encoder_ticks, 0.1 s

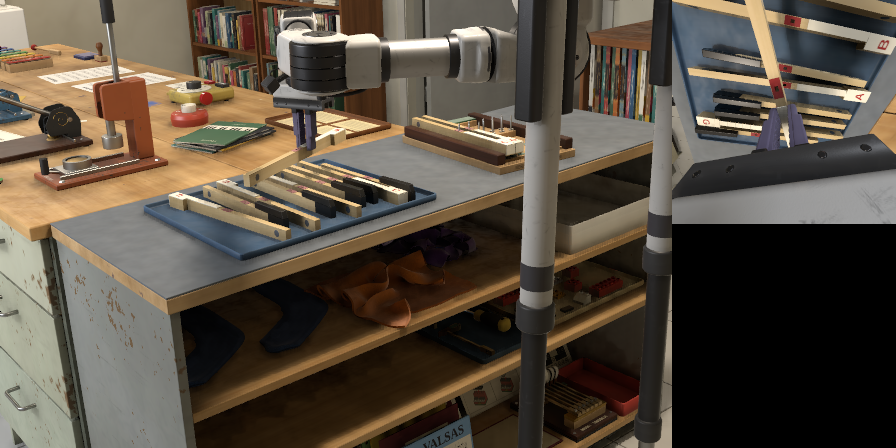R joints -68 91 89 103 89 90 31, 723 140 113, 1 0 -100, 92 40 0, 12. Torso joints 643. Camera -723 1136 573, 76 -56 -34, -61 -79 -5
1276,3085,3061,3224,3059,3077,2403,12,643

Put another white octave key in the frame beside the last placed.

1335,3071,3055,3277,3069,3085,2547,0,647
